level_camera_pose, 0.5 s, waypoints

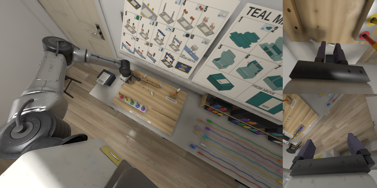R 348 218 -143, 0 100 0, 50 0 -87, 94. L -109 685 387, 0 100 0, -60 0 -80, 25. Base. Head 37 69. Camera 813, 0 93 36, 100 0 0
R587554214500600500550500413094 L473671347500600500440500420025 B500500500 E500500

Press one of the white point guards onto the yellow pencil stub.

L472683367500600500530500405025
